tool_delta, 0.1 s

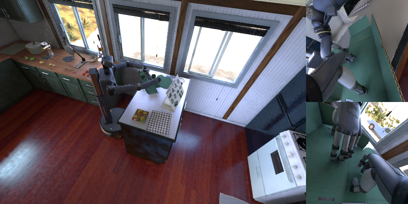R 109 1319 1600, 0 99 10, -6 -10 99, 26, tips 17 19 106, 16 75 107, 6 44 75, -10 40 66, -21 39 59. L -15 1312 1639, 3 100 -1, -63 2 78, 96, tips 15 11 122, 21 -106 124, 4 -106 125, -12 -107 122, -28 -104 102. Base. Camera 1327, 3 73 68, 100 -4 0

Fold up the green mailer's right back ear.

R496494484500500500501t501500501i500500500m500500500r500500500l500500500 L500502512497501501491t499497501i500500500m502506502r500500500l500500500 B500500500
